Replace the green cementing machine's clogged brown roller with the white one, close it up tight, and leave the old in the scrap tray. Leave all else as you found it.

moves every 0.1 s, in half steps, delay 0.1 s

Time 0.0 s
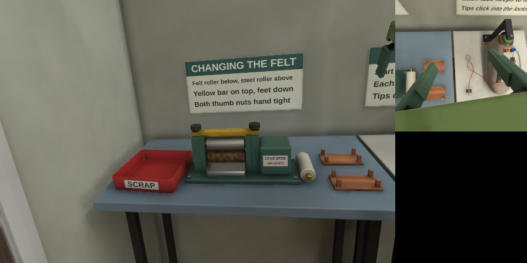C519 R628535438521578560597477496104e626395330

hold
B499500504
B497500514
B493500528
B490500542
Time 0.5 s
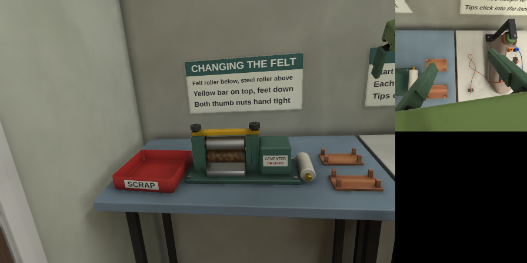C519 R620536436518578560597477500104e622395328

B487500554
B485501563
B484502569
B483503573
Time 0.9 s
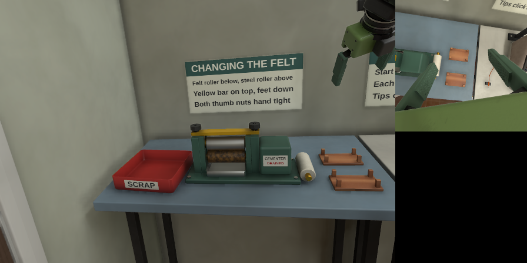C519 R584535424507578563596477518104e606395319

B483504573
B484504570
B486504565
B488505557
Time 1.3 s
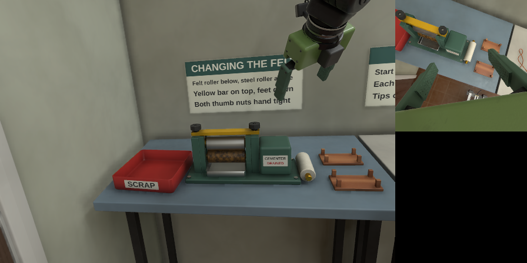C519 R546535403493578563589477538104e590395305

B490505547
B493504534
B496502520
hold
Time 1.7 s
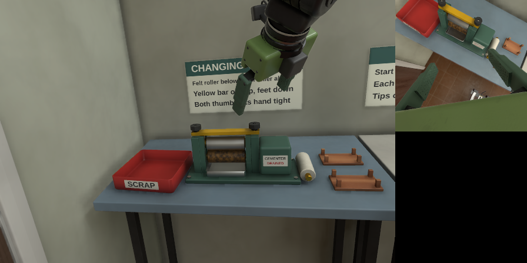C519 R527535389487578562585477548104e581395296

hold
hold
hold
hold
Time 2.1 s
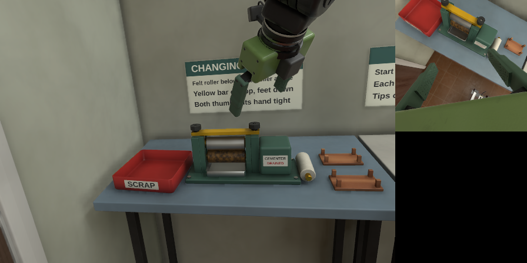C519 R527535389486578562585477548104e582395296

hold
R502502511497508507460
R502502522493520516460
R502504527488536526460
R502504527484550536460
